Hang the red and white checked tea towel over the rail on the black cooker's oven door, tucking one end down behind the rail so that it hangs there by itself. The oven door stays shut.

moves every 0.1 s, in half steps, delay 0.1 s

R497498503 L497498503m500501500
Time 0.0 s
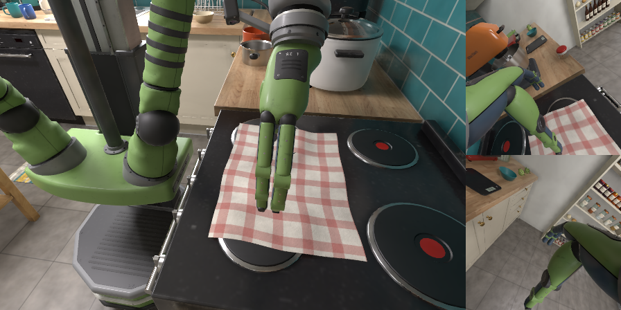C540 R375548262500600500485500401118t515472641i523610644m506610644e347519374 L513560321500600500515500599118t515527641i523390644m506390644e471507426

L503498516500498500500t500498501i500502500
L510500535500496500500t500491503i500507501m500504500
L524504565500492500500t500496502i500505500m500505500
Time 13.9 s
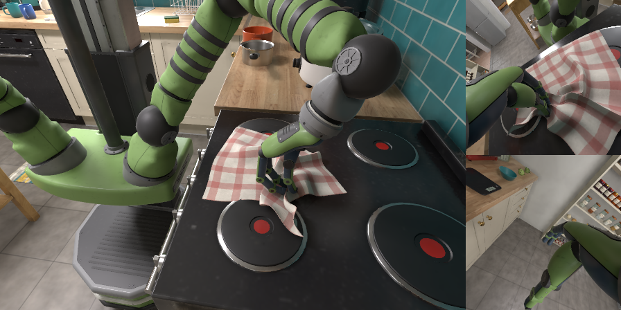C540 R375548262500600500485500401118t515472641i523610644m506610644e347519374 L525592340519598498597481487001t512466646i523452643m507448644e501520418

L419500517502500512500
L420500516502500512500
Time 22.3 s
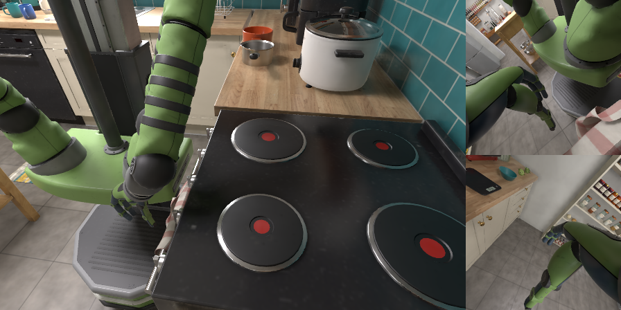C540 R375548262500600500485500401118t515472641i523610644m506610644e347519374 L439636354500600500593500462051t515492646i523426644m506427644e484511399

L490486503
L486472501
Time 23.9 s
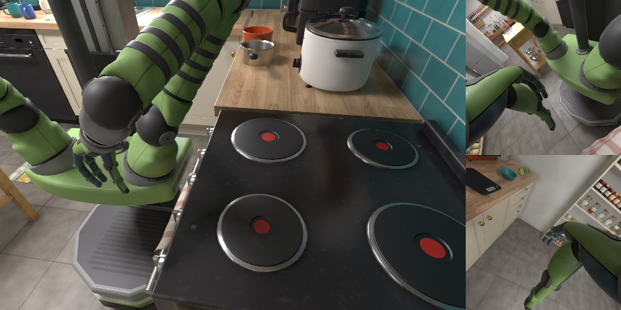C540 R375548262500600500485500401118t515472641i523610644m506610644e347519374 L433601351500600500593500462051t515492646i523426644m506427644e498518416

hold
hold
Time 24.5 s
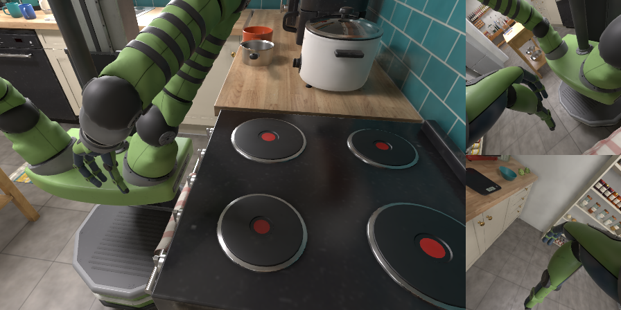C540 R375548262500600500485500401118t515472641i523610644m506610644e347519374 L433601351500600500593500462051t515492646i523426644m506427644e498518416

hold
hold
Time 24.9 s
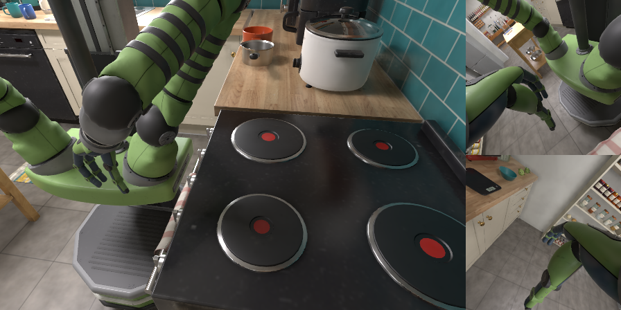C540 R375548262500600500485500401118t515472641i523610644m506610644e347519374 L433601351500600500593500462051t515492646i523426644m506427644e498518416

hold
hold
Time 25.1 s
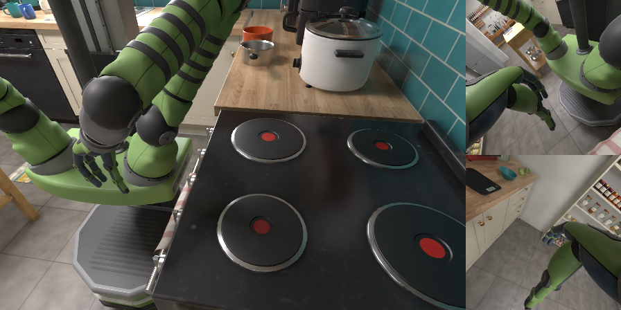C540 R375548262500600500485500401118t515472641i523610644m506610644e347519374 L433601351500600500593500462051t515492646i523426644m506427644e498518416

hold
hold
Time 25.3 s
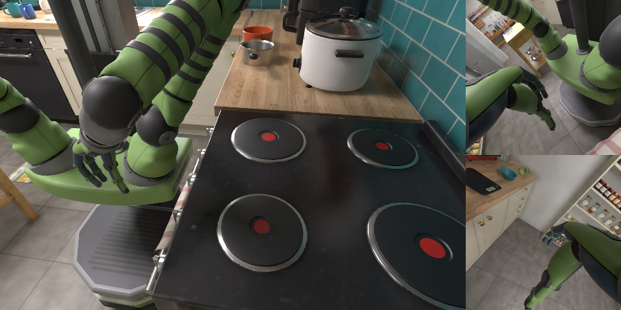C540 R375548262500600500485500401118t515472641i523610644m506610644e347519374 L433601351500600500593500462051t515492646i523426644m506427644e498518416

hold
hold
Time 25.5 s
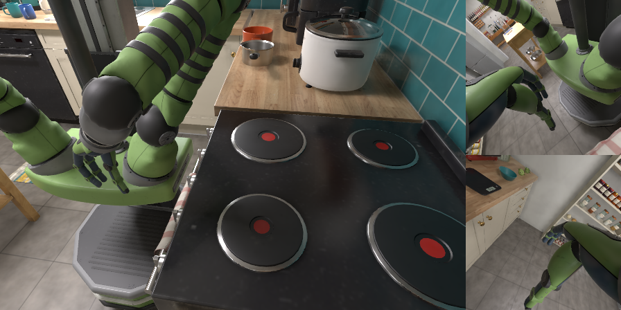C540 R375548262500600500485500401118t515472641i523610644m506610644e347519374 L433601351500600500593500462051t515492646i523426644m506427644e498518416

hold
hold
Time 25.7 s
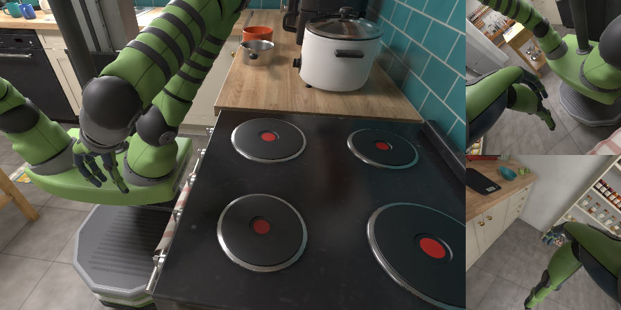C540 R375548262500600500485500401118t515472641i523610644m506610644e347519374 L433601351500600500593500462051t515492646i523426644m506427644e498518416

hold
hold
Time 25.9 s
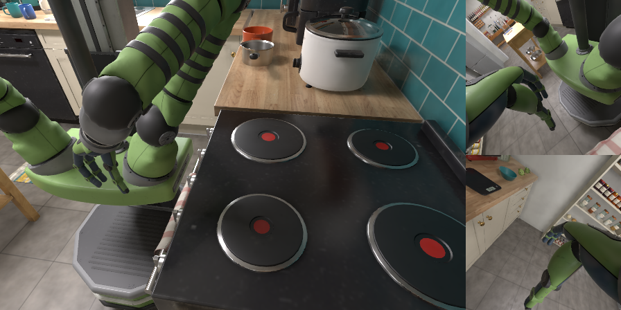C540 R375548262500600500485500401118t515472641i523610644m506610644e347519374 L433601351500600500593500462051t515492646i523426644m506427644e498518416

done
